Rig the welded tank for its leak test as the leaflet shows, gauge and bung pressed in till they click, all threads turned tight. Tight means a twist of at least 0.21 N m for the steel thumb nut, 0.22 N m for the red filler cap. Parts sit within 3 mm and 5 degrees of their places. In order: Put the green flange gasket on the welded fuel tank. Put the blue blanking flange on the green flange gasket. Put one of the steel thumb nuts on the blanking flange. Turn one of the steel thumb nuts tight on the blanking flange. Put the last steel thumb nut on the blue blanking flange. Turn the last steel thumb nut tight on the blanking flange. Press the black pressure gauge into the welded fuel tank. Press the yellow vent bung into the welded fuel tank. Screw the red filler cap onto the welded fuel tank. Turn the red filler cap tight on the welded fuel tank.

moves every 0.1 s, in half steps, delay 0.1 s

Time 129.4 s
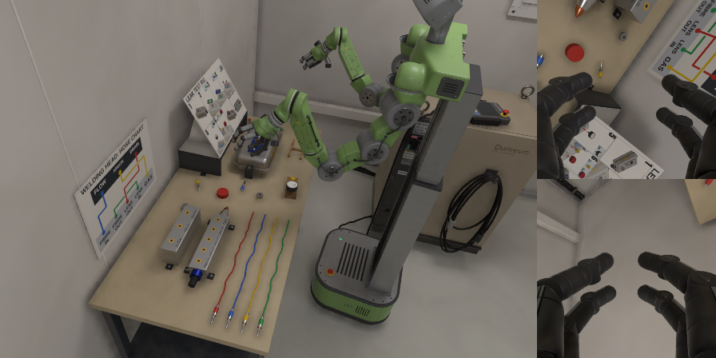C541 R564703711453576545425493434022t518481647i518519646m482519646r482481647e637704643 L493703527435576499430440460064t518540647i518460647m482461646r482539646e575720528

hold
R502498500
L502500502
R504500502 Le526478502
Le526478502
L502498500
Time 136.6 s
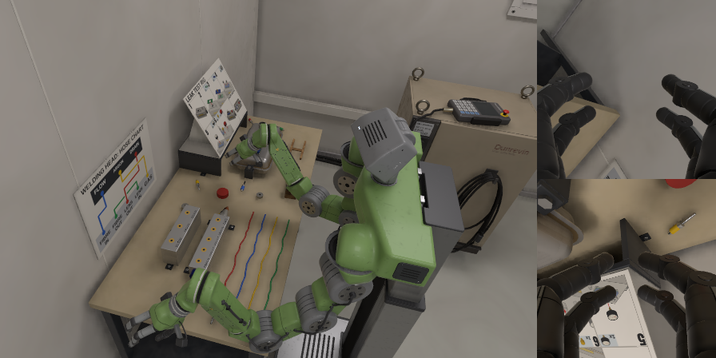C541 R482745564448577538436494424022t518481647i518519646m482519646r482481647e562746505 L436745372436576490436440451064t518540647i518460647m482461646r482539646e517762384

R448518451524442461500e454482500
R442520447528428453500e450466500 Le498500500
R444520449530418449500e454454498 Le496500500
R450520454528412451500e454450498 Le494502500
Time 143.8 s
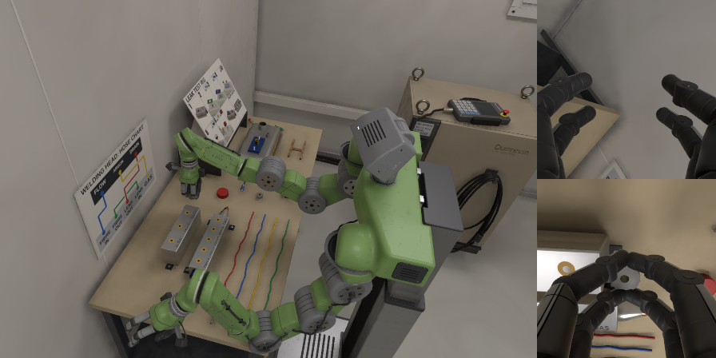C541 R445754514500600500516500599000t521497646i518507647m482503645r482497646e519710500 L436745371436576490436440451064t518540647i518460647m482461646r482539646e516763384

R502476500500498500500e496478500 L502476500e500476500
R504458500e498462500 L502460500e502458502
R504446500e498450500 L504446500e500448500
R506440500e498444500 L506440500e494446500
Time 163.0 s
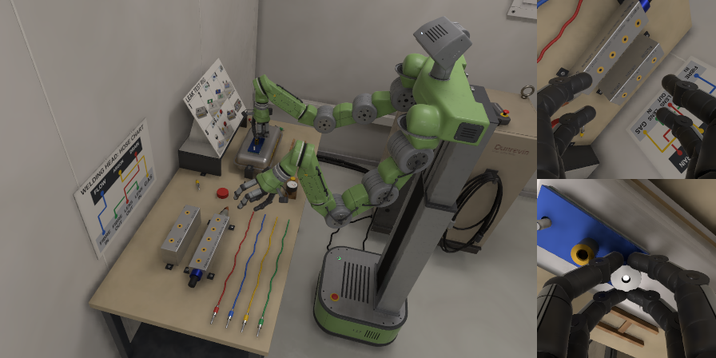C541 R508750616500600499463501593003t519490647i518509646m482506645r482494646e579716603 L499720473436576490436440451064t518540647i518460647m482461646r482539646e579737485

R502490500500444500500t499495500i500505501m500509502r500492501
R502488500500402502500i500505501m500510502r500492501
R502490498500380502500i500503500r500494500
R504496498500378500500i500501500m500502500
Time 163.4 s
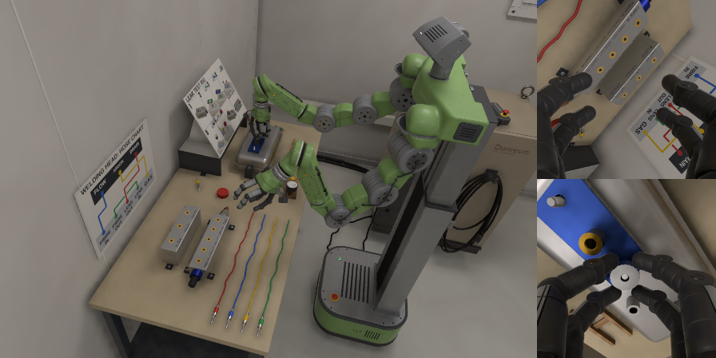C541 R507749616500600499431500572013t518485646i518514647m482514647r482486647e579715603 L498720473436576490436440451064t518540647i518460647m482461646r482539646e579737485

R506498500500378500500r500500499
R506498500500378500500m500499500r500502500
R504498502500378500500
R504498500500378500500
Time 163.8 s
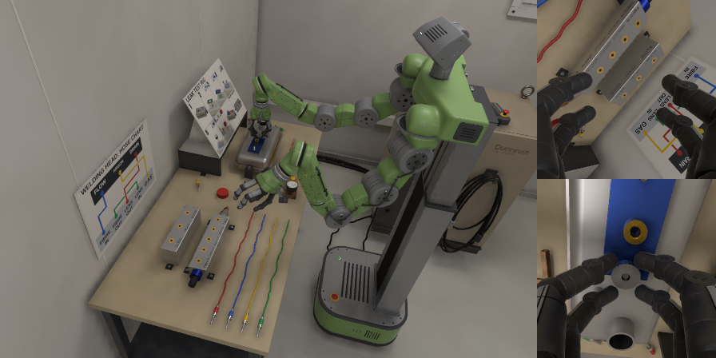C541 R508749616500600500402500482015t518485646i518515647m482516647r482484646e579713603 L499720473436576490436440451064t518540647i518460647m482461646r482539646e579737485

R504496500500378500500
R504498500500378500500
R504498500500378500500
R504498500500378500500
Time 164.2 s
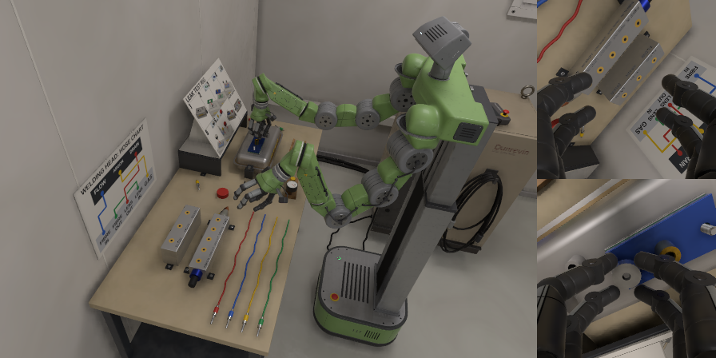C541 R508749616501600500442500419015t518485646i518515647m482515647r482485647e580711602 L499720473436576490436440451064t518540647i518460647m482461646r482539646e579737485

R504498500500378500500
R504498500500378500500
R504498500500378502500
R502498500500378502500
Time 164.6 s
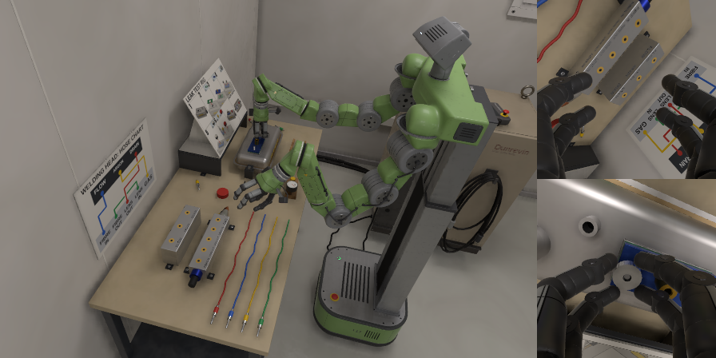C541 R508749616501600500525500403015t518485646i518515647m482515647r482485647e581708602 L499720473436576490436440451064t518540647i518460647m482461646r482539646e579737485

R504500500500378500500
R504498500500378500500
R504498500500380500500e510434498 Le496500500
R502498500500378500500e508442498
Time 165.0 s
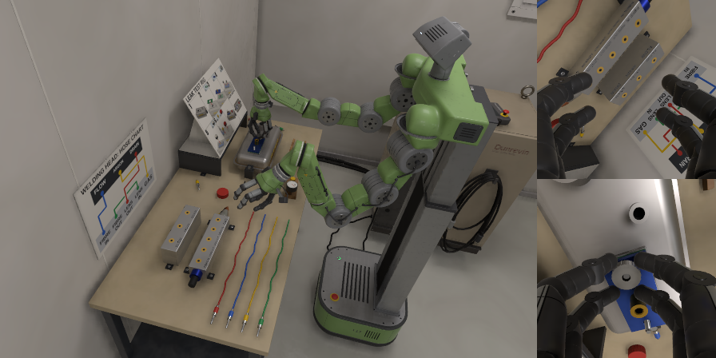C541 R508749616500600500591500458015t518485646i518515647m482515647r482485647e582705602 L499720473436576490436440451064t518540647i518460647m482461646r482539646e579737485

R502496500500378502500
R504502500500378500500e498504502
R504498502500380500500
R504498502500380500500e498502502
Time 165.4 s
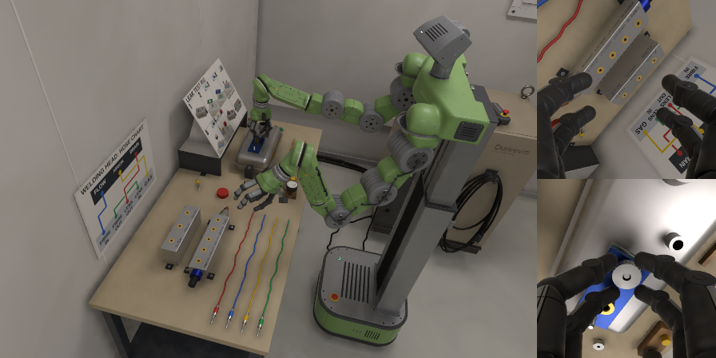C541 R508749616500600500590500543015t518485646i518515647m482515647r482485647e583697602 L499720473436576490436440451064t518540647i518460647m482461646r482539646e578737485

R504500500500378500500
R504504500500376500500e498504502
R502504500500378500500e496506502 Le504496502
R504506500500388500500
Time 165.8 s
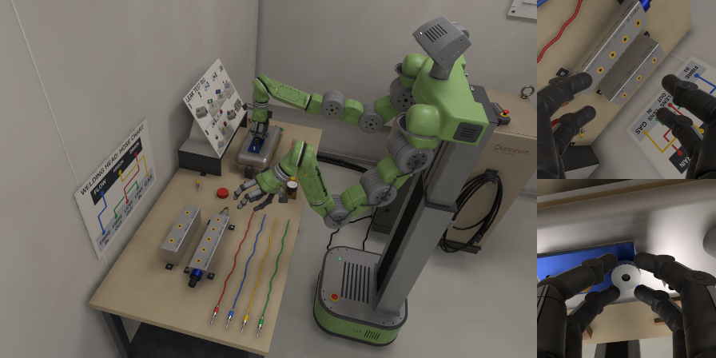C541 R508749616500600500525500597015t518485646i518515647m482515647r482485647e584697602 L499720473436576490436440451064t518540647i518460647m482461646r482539646e578738485

R504502500498426500500e498502502
R504502500
hold
hold
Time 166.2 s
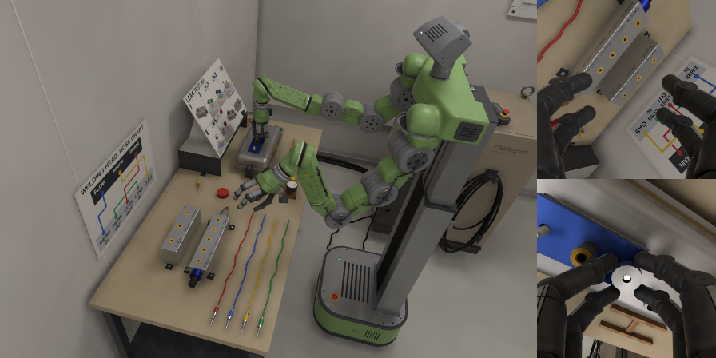C541 R508750616500600500471500596015t518485646i518515647m482515647r482485647e583698602 L499720473436576490436440451064t518540647i518460647m482461646r482539646e578737485

R502498500500504500500t500502500i500497500m500497500r500503500
R502498502500514500500t500505500i500495500m500495500r500505500
R502498502500554500500i500495500m500495500r500505500
R504498500500596500500t500505500i500495500m500494500r500505500
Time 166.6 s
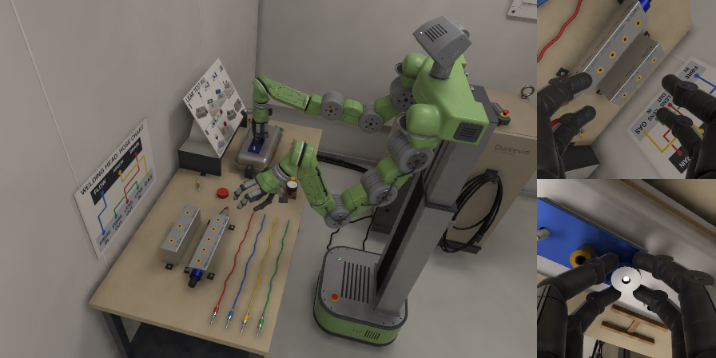C541 R508750616500600500475500597011t518487646i518513647m482513647r482487647e583698602 L499720473436576490436440451064t518540647i518460647m482461646r482539646e578737485

R504498500502618502500t500499500i500495500m500499500r500499500
R502498500502622500500i500495500r500498500
R502498500500622500500t500503499i500497498m500496498r500503499
R502498500500624500500t500507498i500493496m500491496r500509497
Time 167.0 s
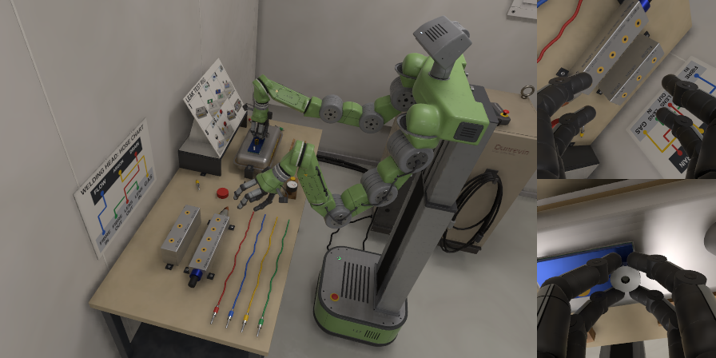C541 R508750616500600500549500587005t518488647i518508647m482510647r482490646e583702602 L499720473436576490436440451064t518540647i518460647m482461646r482539646e578737485

R502498500500622500500t500510496i500488494m500486494r500513495
R500498500500622500500t500509496i500487493m500487494r500514494
R502498502500624500500i500487494
R502496502500624500500m500487494
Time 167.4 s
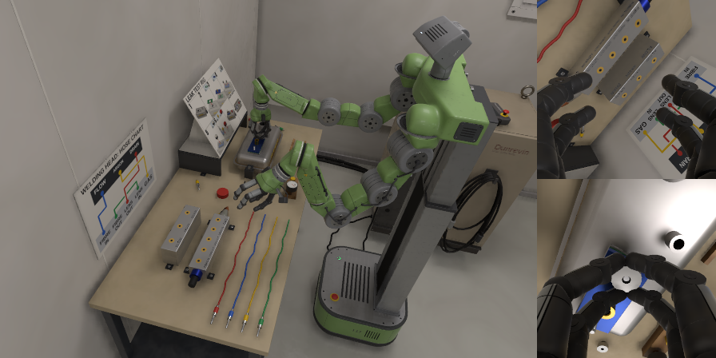C541 R508751616500600500598500518000t518492645i518507646m482507646r482493646e582706602 L498720473436576490436440451064t518540647i518460647m482461646r482539646e578737485

R502496502502622500500i500488495r500511495
R502496502502622500500i500489495
R502496502500622500500
R502496502500624500500
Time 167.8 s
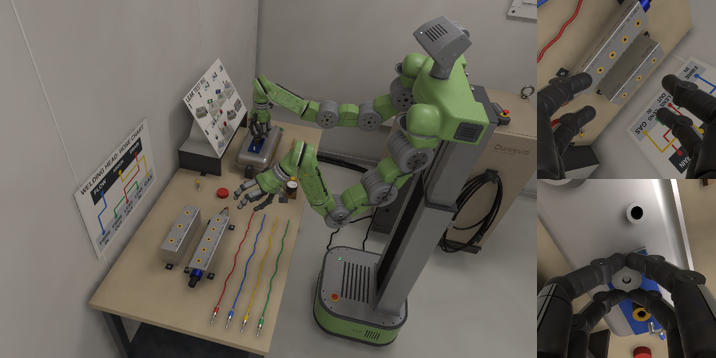C541 R508751616501600500576500435000t519493645i518506646m482507646r482494646e581709602 L499720473436576490436440451064t518540647i518460647m482461646r482539646e578737485

R502496502500624500500
R502496502500624500500
R502496502500622500500
R502496502502622500500
